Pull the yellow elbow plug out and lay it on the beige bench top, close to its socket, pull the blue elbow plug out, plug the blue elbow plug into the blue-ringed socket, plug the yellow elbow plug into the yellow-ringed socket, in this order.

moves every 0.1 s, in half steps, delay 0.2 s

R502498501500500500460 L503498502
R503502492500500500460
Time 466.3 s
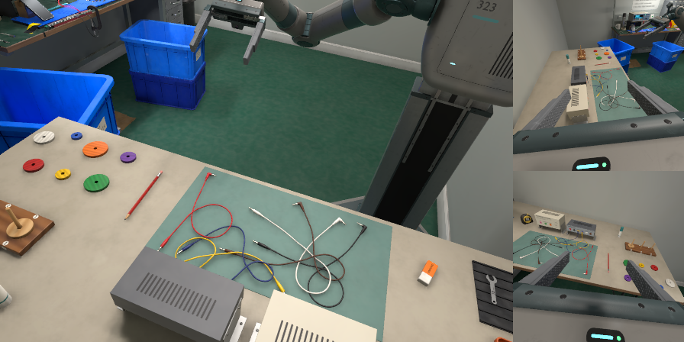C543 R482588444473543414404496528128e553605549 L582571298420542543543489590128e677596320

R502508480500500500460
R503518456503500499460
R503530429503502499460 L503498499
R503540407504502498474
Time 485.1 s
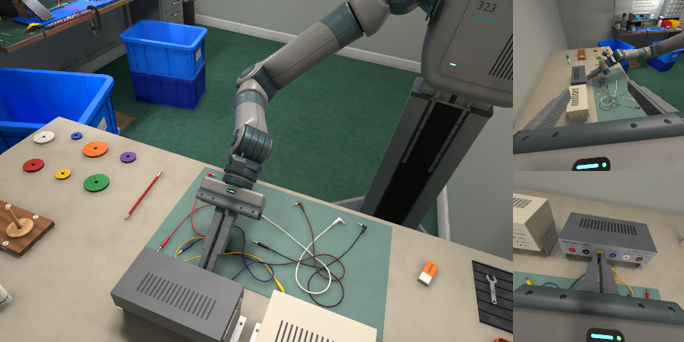C543 R485644327471556423406501535006e509616464 L582571298420542543543489590128e677597320

R512496528
R512496528
R507496525
R493498517
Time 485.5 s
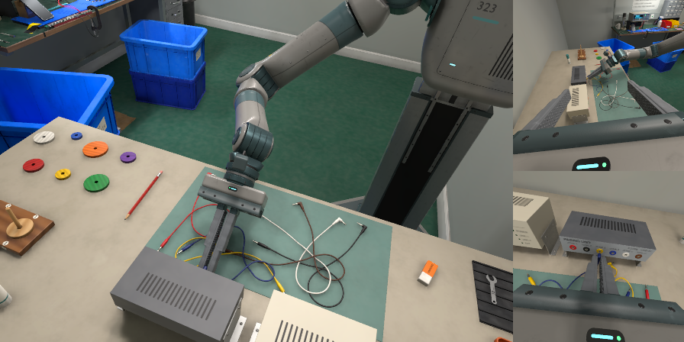C543 R486644330471556423406501535006e509616466 L582571298420542543543489590128e677597320

R478500514
R465500515502500501500
R463498516
R472496512
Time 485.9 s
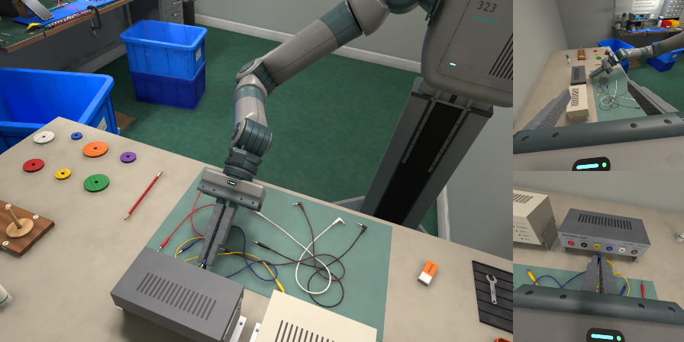C543 R484644333471556423406501535006e509616469 L582571298420542543543489590128e677597320

hold
hold
hold
hold
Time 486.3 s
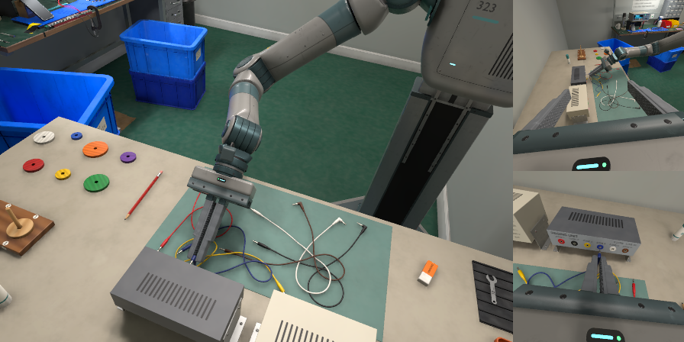C543 R480644335471557423406500535006e507613471 L582571298420542543543489590128e677597320

hold
R501496498
R502498494
R501498491499502502500
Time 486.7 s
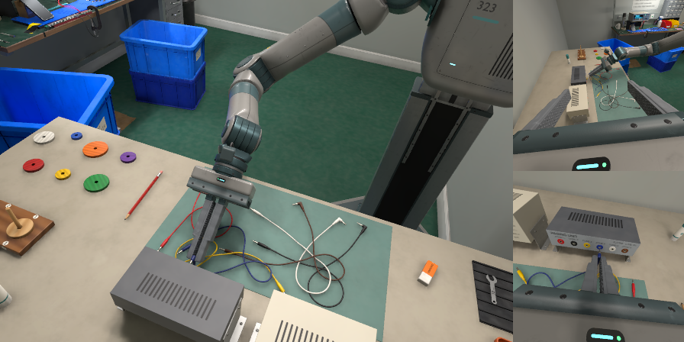C543 R479644334471557423406500535006e507613471 L582571298420542543543489590128e677597320

R500498490
R498496489
R498496489
R500496490
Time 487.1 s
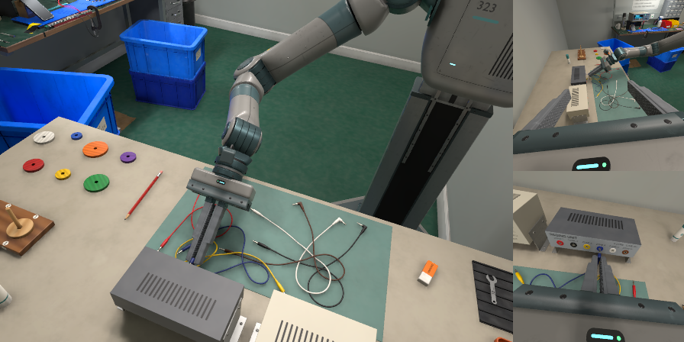C543 R479644333470556423407500536006e507614470 L582571298420542543543489590128e677597320

hold
hold
hold
hold
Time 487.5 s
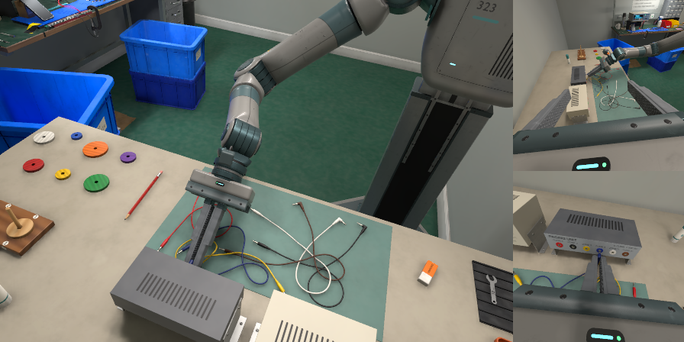C543 R479644332470556423407500536006e507614468 L582571298420542543543489590128e677597320

hold
hold
R498496492
R496496485
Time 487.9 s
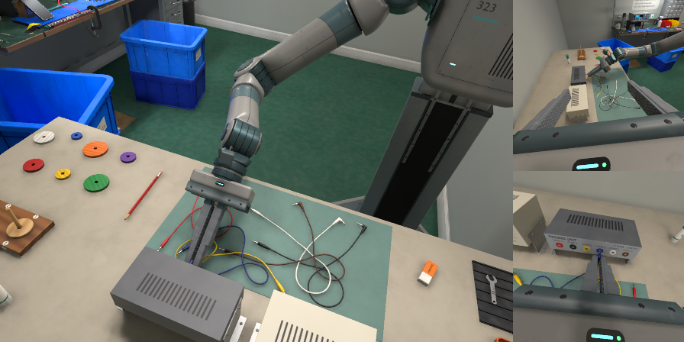C543 R479644332470556423407500536006e507614468 L582571298420542543543489590128e677597320

R494496481
R494496481
R494496481
hold
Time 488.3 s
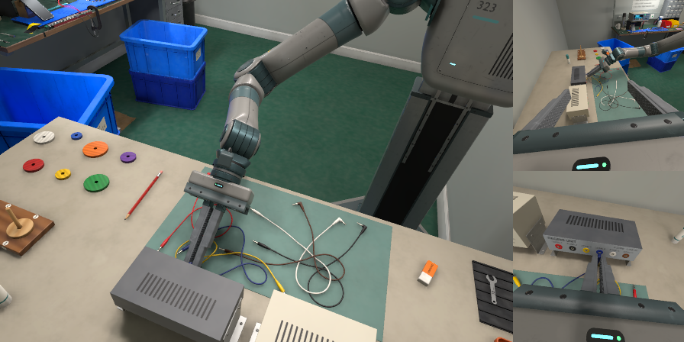C543 R478644331470557423407500536006e507614467 L582571299420542543543489590128e677597320

hold
R497496491
R499496497
R502496504
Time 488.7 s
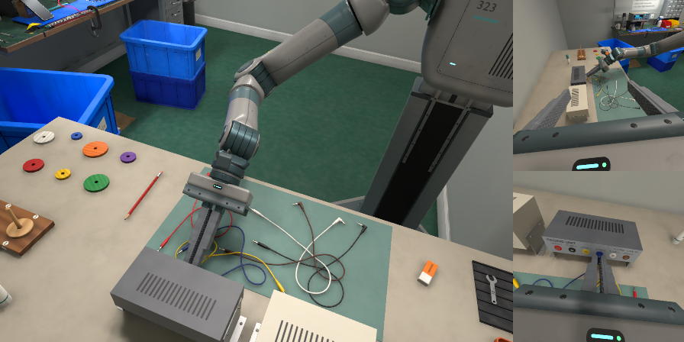C543 R478644330470557423407500536006e507614466 L582571299420542543543489590128e677596320

hold
hold
R503496502
hold
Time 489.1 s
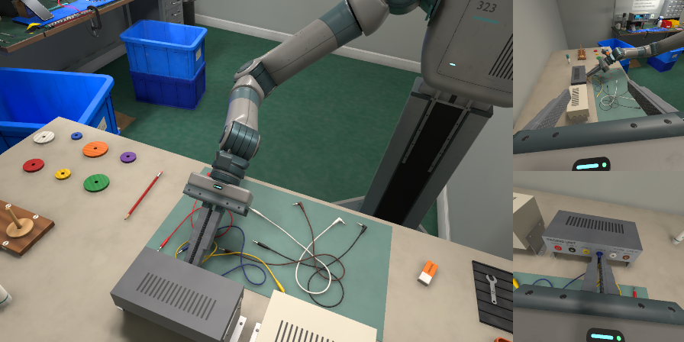C543 R478644330470556423407500536006e507614466 L582571298420542543543489590128e677596320

hold
hold
hold
hold
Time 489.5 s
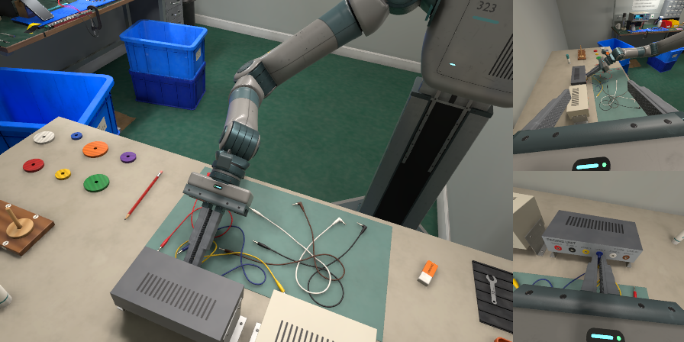C543 R478644330470556423407500536006e507614466 L582571298420542543543489590128e677597320

hold
hold
hold
hold
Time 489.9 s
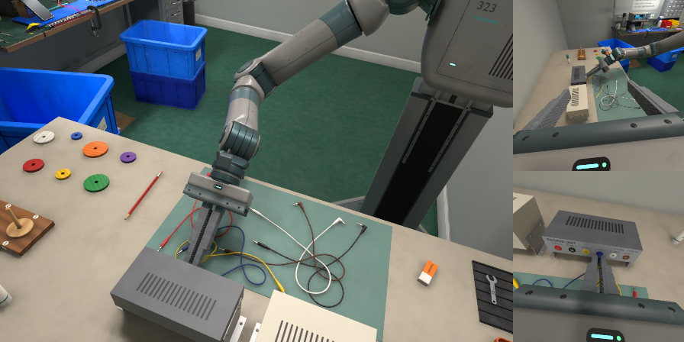C543 R478644330470556423407500536006e507614466 L582571298420542543543489590128e677597320

hold
hold
hold
hold
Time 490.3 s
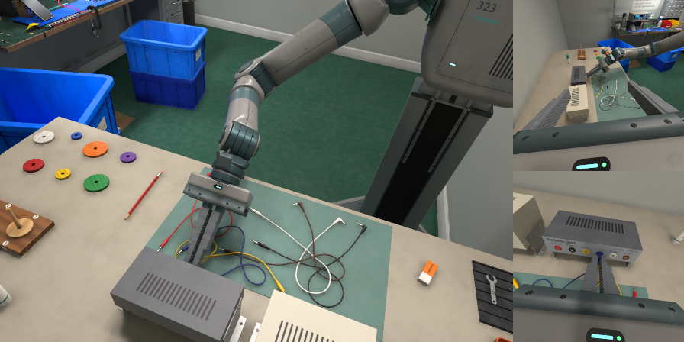C543 R478644330470556423407500536006e507614466 L582571298420542543543489590128e677597320

hold
hold
hold
hold
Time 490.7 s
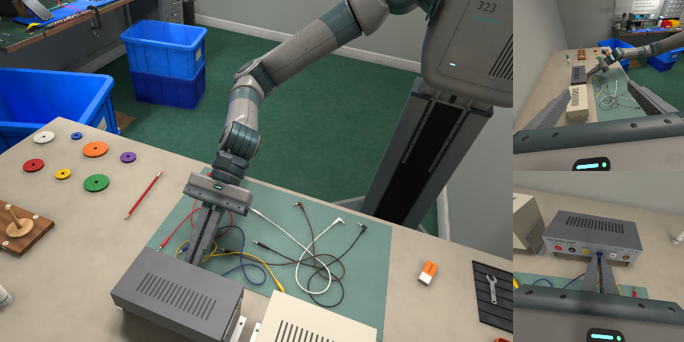C543 R478644330470556423407500536006e507614466 L582571298420542543543489590128e677597320

hold
hold
hold
hold
hold
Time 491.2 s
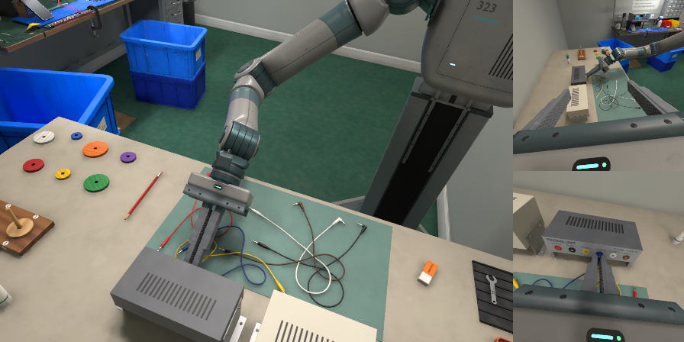C543 R478644330470556423407500536006e507614466 L582571298420542543543489590128e677597320

hold
R502496504500500500516
hold
hold
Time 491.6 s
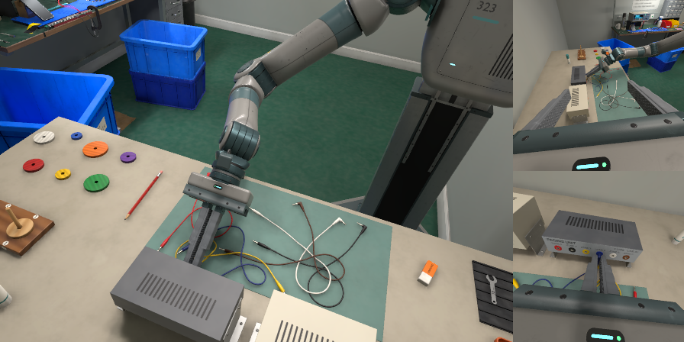C543 R478644330470556423407500536006e507614466 L582571298420542543543489590128e677597320

R506490512
R511482522500500500494
R510480528503490499500e476468527
R506486526506478495500e459442528
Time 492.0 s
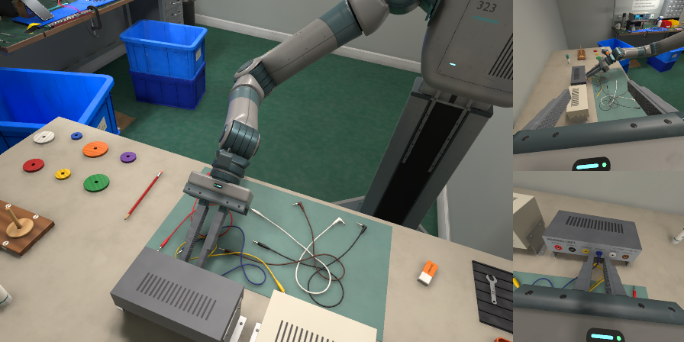C543 R478643330470556423407500536022e507614467 L582571298420542543543489590128e677597320

R499496519508466491500e447422517
R495506511510460490500
R488510506511456488500
R485510504512456489500
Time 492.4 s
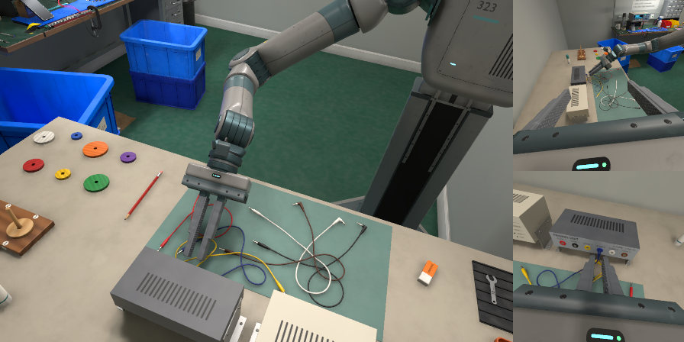C543 R479641334479559422404501527016e502607472 L582571298420542543543489590128e677597320

R485508504511456488500
R487508505511454488500
R488508504511454488500
R491508503511452488500
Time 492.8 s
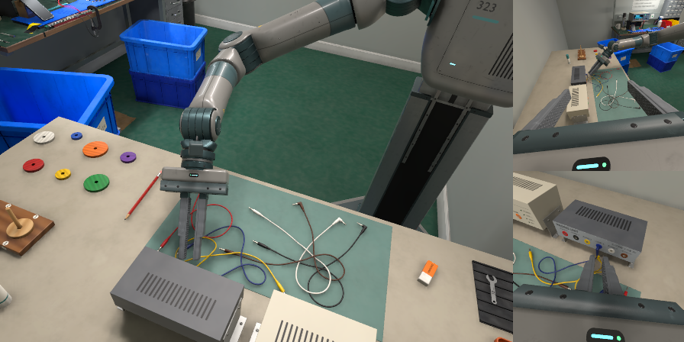C543 R477644335499564423400505506016e496596469 L582571298420542543543489590128e677597320

R491506503510454490500
R492506504510456490500
R494504505508464491500
R497504505507472493500
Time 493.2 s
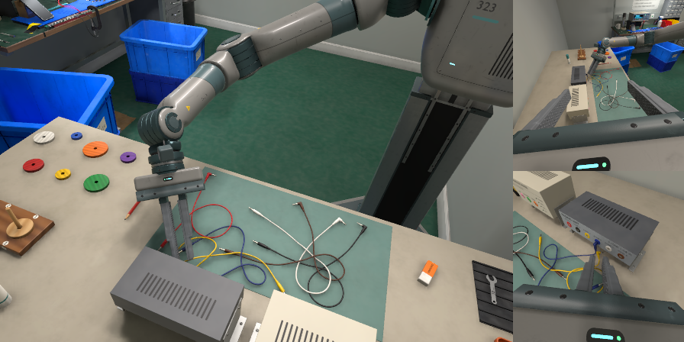C543 R474646336526568432404514477016e495595458 L582571298420542543543489590128e677597320

R499500504505482496500
R501498503
hold
hold
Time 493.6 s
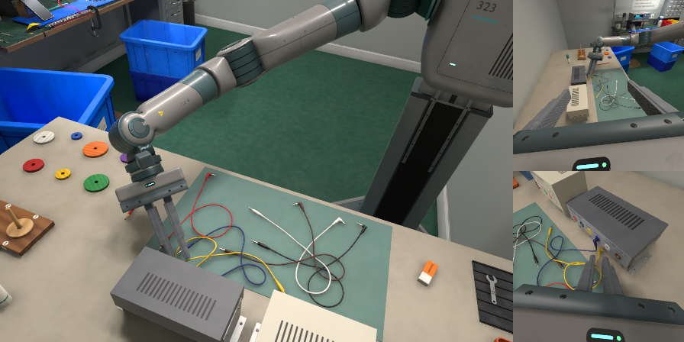C543 R472647336541569440410520461016e496592445 L582571298420542543543489590128e677597320

hold
hold
hold
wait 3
R508504496501502503497
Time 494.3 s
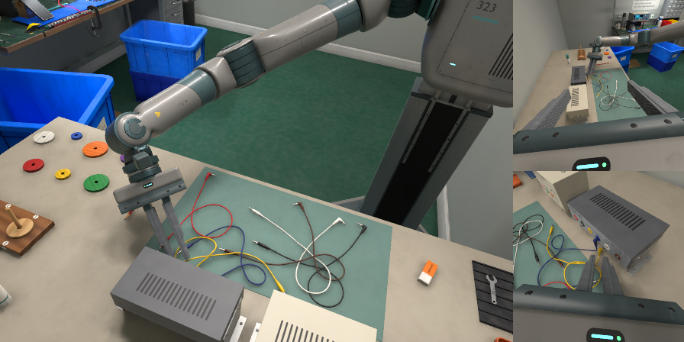C543 R472647336542570442411520460016e497591443 L582571298420542543543489590128e677597320

R514510487501504506500
R516520480500506507500
R519522476500506507500
R518522478
R514516483
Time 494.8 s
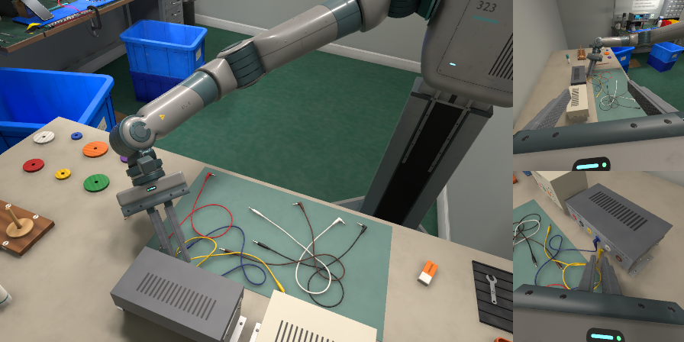C543 R473649335539571441410518461013e497593444 L582571298420542543543489590128e677597320

R510510490
hold
hold
R504496501500500500487
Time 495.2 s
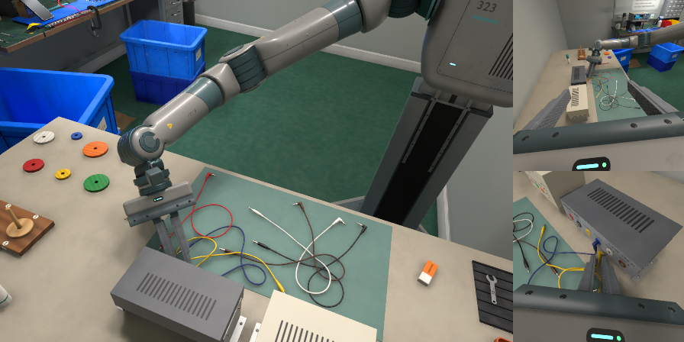C543 R475653331537572441409516463013e498594442 L582571298420542543543489590128e677597320

hold
hold
hold
R502498501500502500500
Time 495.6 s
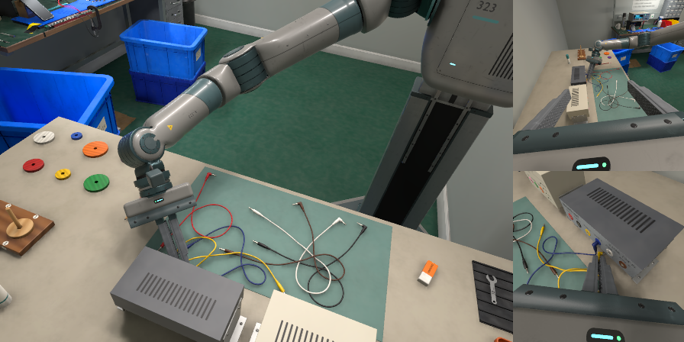C543 R476653331537571441409516463003e498594442 L582571298420542543543489590128e677597320

R501498503500506500500
R499498504500512500500
R501496506500520500500
R500496507500526500500
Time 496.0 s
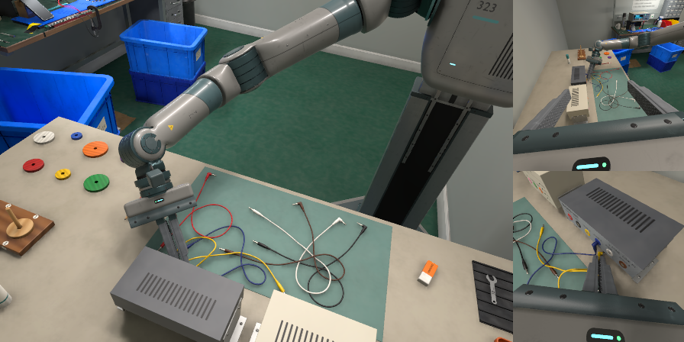C543 R476653331536572440408517464003e498595442 L582571298420542543543489590128e677597320

R499496509500532500500
R499496509500536500500
R499494509499536502500
R499494509499536502500
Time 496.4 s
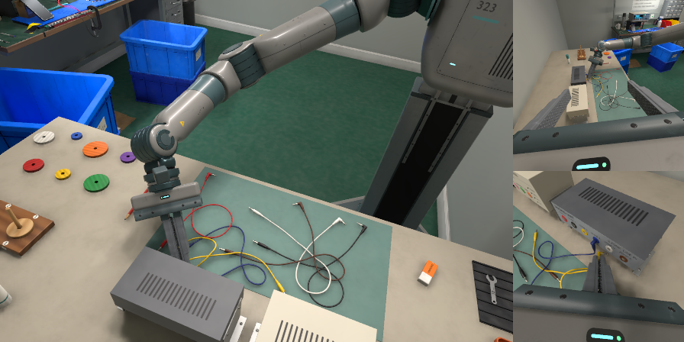C543 R475653332526572436404517479003e497596450 L582571298420542543543489590128e677597320

R498496511500536500500
R499496509498536499500
R497498508498536499500
R497498508497534501500
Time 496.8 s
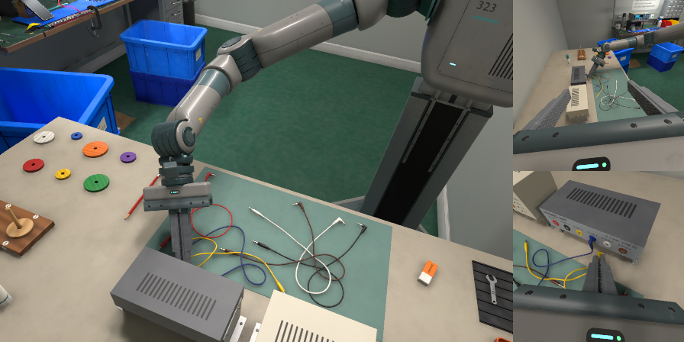C543 R474653334512572432401516500003e496596459 L582571298420542543543489590128e677597320

R497496508500530500500
R501496506500522500500
R501494503500514500500
hold
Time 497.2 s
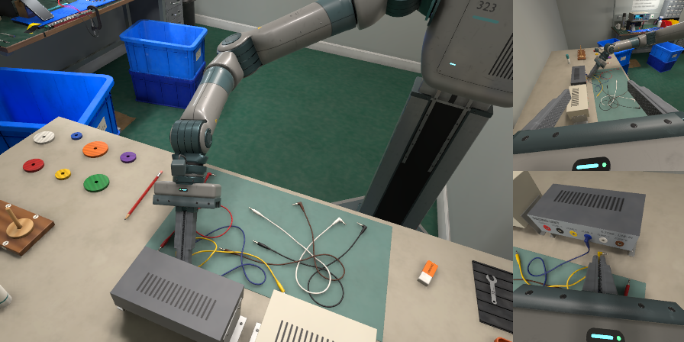C543 R473653335500572430403516517003e495595464 L582571298420542543543489590128e677597320

hold
hold
hold
hold
